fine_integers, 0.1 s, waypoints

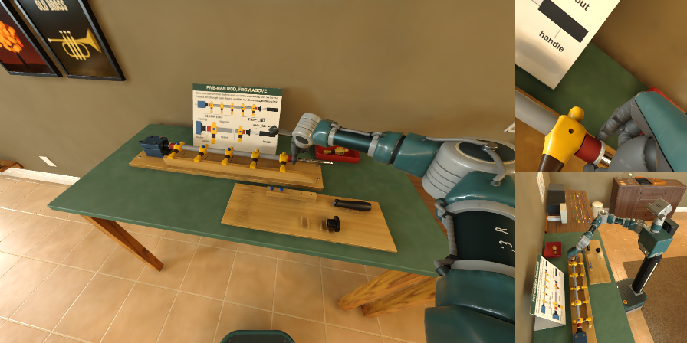R 683 -154 73, -1 0 -100, 98 -19 -1, 14, tips 15 27 125, 15 67 125, 6 45 63, -10 43 56, -22 42 51. Base. Head 0 44. Camera 136 -4 529, 72 0 -70, 0 -100 0
68261,-15419,7309,-24195,-19936,29,1358,1502,2709,12452,1539,6667,12530,646,4467,6259,-1040,4321,5565,-2201,4185,5057,0,0,0,-15,7684

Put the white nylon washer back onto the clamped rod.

68271,-15421,7295,-24270,-19853,31,1790,1492,2453,12450,1483,6953,12513,647,4472,6255,-1063,4350,5552,-2158,4183,5048,-20,45,3,-57,7678
